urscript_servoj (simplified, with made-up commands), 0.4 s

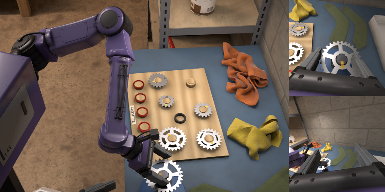R joints 132 88 56 136 -108 -11 -156, 505 -168 356, 73 68 -7, 69 -72 9, 94. L joints 115 23 58 112 32 83 86, 559 69 143, 71 11 -69, 16 -99 0, 83. Torso joints 767. Base. Camera 673 -536 1210, -18 62 -76, 96 28 0
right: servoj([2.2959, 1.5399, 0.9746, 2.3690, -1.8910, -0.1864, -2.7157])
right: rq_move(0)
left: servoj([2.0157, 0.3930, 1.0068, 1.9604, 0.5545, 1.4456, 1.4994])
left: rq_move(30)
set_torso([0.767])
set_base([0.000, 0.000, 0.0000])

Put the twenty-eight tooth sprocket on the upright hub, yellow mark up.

right: servoj([2.2955, 1.5394, 0.9742, 2.3678, -1.8893, -0.1853, -2.7180])
left: servoj([2.0007, 0.3885, 0.9982, 1.9577, 0.5373, 1.4414, 1.5146])
left: rq_move(57)
set_base([0.000, 0.000, -0.0001])
